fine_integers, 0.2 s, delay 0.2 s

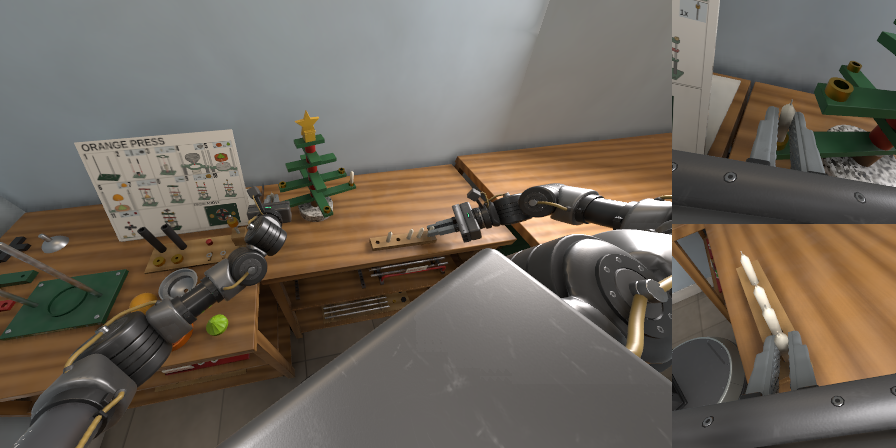R 320 -533 43, 52 67 -53, 79 -62 0, 11. L 654 -154 106, 88 -37 -31, -39 -92 0, 13. Camera 115 -42 592, 54 -35 -76, -54 -84 0
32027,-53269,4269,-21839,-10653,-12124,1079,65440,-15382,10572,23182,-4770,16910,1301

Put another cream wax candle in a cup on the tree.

32044,-53291,4942,-21844,-10650,-12123,686,64896,-15121,10996,23192,-4685,16837,2596
